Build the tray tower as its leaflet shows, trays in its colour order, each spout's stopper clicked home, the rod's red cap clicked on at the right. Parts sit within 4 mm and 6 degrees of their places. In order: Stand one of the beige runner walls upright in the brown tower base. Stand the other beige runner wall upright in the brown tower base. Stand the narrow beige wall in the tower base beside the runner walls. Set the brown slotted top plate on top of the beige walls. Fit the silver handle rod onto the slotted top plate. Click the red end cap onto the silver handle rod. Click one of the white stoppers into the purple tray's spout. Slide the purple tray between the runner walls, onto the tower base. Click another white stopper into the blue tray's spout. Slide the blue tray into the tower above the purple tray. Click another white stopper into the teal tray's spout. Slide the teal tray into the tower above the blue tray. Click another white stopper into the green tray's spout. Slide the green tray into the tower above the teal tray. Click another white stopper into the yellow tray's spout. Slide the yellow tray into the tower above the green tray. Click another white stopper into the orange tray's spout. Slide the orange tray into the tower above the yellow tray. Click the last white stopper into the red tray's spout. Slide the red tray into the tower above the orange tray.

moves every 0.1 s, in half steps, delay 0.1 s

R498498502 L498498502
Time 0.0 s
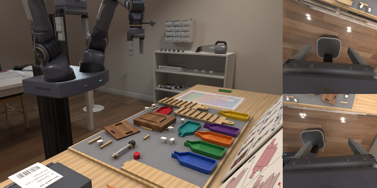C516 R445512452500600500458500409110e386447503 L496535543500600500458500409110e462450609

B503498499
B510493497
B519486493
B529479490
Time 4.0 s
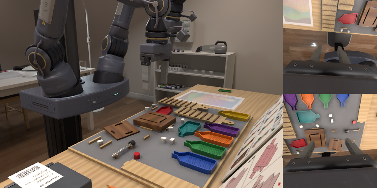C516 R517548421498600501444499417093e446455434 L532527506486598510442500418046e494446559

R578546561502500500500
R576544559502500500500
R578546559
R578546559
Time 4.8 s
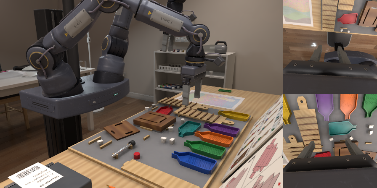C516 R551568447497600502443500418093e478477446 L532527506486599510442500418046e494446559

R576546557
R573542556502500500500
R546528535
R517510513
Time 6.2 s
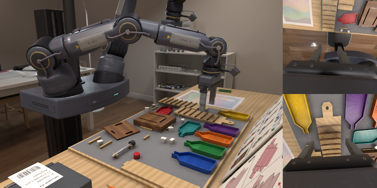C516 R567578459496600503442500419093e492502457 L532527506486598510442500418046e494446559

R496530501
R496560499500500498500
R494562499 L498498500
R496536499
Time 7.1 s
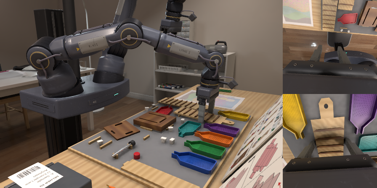C516 R567589459497600502442500419093e494507457 L532527506486598510442500418046e494446559

R498498498500500500460
hold
R496498501500500500460
R496498501500500500460
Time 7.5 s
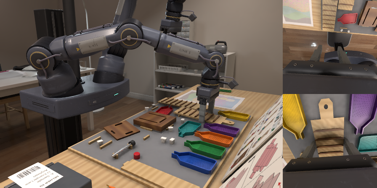C516 R567589459497600502442500419079e494507457 L532527506486598510442500418046e494446559

R496498501500500500490
R498498500500500500490
R498498500500500500490
hold
hold
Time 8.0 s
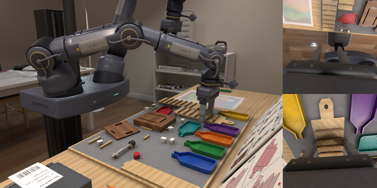C516 R567589459497600502442500419079e494507457 L532527506486598510442500418046e494446559

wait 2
R496474499
R496450499502498498500
R496440493503492487500
R493446485505484476500
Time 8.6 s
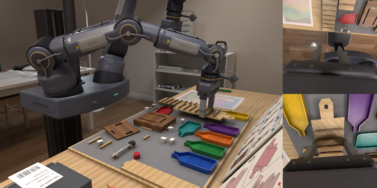C516 R567583459498600503443501418079e493504457 L532527506486598510442500418046e494446559

R490448482506480470500
R488450482505478468500
R487456486505478468500
R483460489506478470500
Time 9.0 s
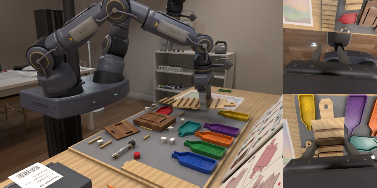C516 R565573455519598508458516411079e484485449 L532527506486598510442500418046e494446559

R480466492506480470500
R478468492506480470500
R476468493506480470500
R474470495508480470500
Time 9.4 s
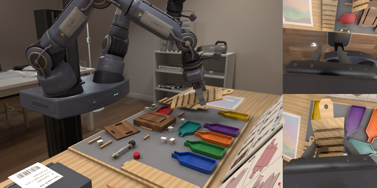C516 R562566453538591516476527407079e472474439 L532527506486598510442500418046e494446559

R472472496507478468500
R472474496506478470500
R473474498506478470500
R471474498506480470500
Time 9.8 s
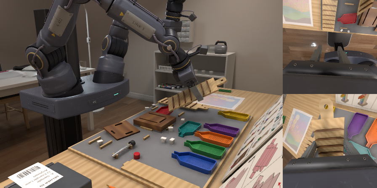C516 R556560452554579527498534406079e461471425 L532527506486598510442500418046e494446559

R469474498507480468500
R469474498507478468500
R469476498505478468500
R469476500506478470500
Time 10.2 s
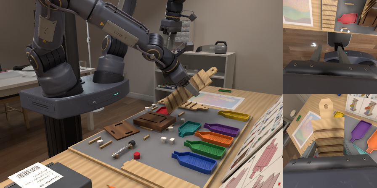C516 R550555452566564540521536409079e449477408 L532527506486598510442500418046e494446559

R467476501508480470500
R467478501507480468500
R465478501507478468500
R464480502506478470500
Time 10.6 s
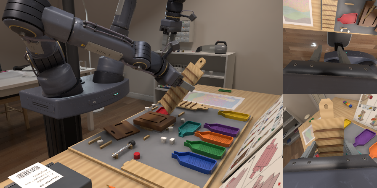C516 R544551452571546553542533415079e436494392 L532527506486598510442500418046e494446559

R462480502505478468500
R460482504505480468500
R458486505508480470500
R456490505508478470500
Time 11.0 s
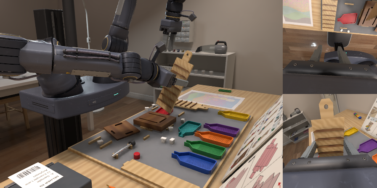C516 R536547452571528565561524424079e424517384 L532527505486598510442500418046e494446559

R453496508505478468500
R449500511505478468500
R446504514506480470500
R448508513506480472500
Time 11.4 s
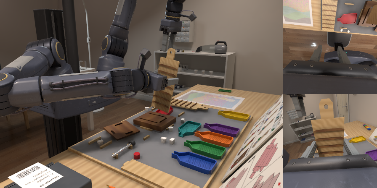C516 R525547453563509577576512436079e415542384 L532527505486598510442500418046e494446559

R465512509504486481500
R487516505502494491500
R497512503
hold
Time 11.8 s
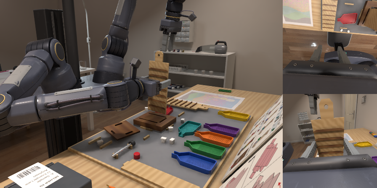C516 R520550455558500582582504442079e410556388 L532527505486598510442500418046e494446559

hold
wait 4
R501498504
hold
hold
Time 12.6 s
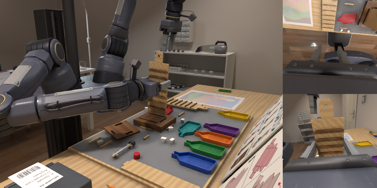C516 R520550455558500582582504442079e410557388 L532527505486598510442500418046e494446559

R498500502
hold
hold
R498502500
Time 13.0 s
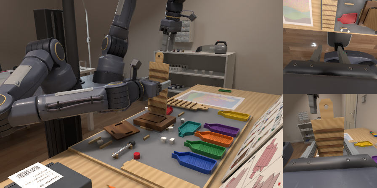C516 R520550455558500582582504442079e410557389 L532527505486598510442500418046e494446559

R498506500
R498506500
hold
hold
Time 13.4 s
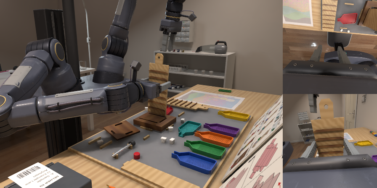C516 R520551455558500582582504442079e410558389 L532527505486598510442500418046e494446559

hold
R500498502498500498500 L522528487503500505500
R502500502 L545556472506500509500
R502504500 L558570465508500510500
R500506500 L558568465506500511500
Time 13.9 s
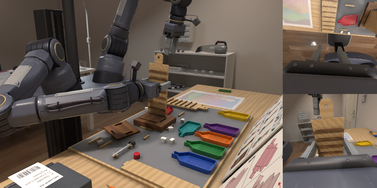C516 R520551455558500582581503442079e410557389 L536533503483598512442500419046e500447552

R500504500 L556568467506500511500
R504502499 L556570467508500510500
R502502500 L554568468508500509500
R500506502 L556568466506500509500
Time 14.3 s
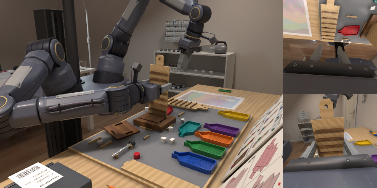C516 R520552454558500582582504442079e410558389 L549547495474595518442500419046e514457535

R497512505497500495500 L558568465506500511500
R493514506494500493500 L558568465506500511500
R493516506 L554566468506500509500
R495518505495500497500 L556566467508500509500
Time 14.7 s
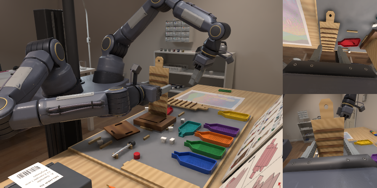C516 R520554455558500582582502442079e410560390 L561562488467591523442500419046e527474521

R499510504498500498500 L553562468508500509500
R498502502 L549556471506500509500
L535540480503500505500
L515520493
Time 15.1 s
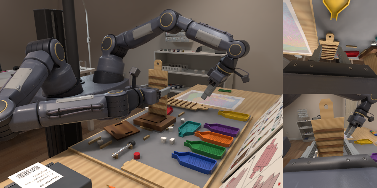C516 R519557455558501582582500442079e409561390 L572575481460587528442500418046e537500510

hold
hold
L498496500500500500500
L498498500
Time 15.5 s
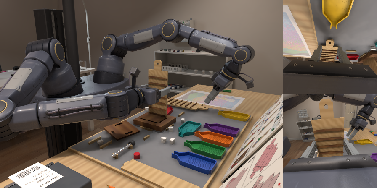C516 R519557455558501582582500442079e409561390 L574578480459587529442500418046e538506508

hold
hold
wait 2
L499498504
hold
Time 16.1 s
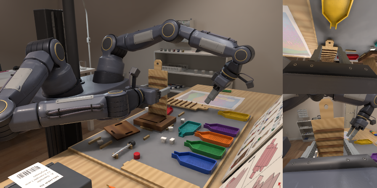C516 R519557455558501582582500442079e409561390 L574578479459587529442500419046e537506508

L499498504
hold
hold
R498500502498500500514 L484526512
L474550520
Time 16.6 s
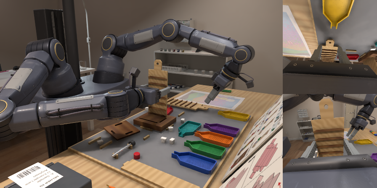C516 R519557455558501582582500442079e409561390 L574578480459587529442500418046e538506508

L476548520
R498500500500500498500 L484530512
L491516506
R500498502500500500500
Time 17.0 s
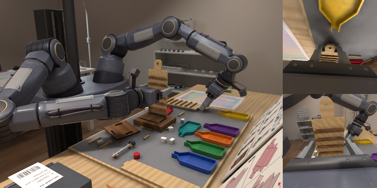C516 R519557455558501582582499442093e409561390 L570588483459587529442500418046e538503510

hold
L498498502500500500460
L498498502500500500460
L498498502500500500460
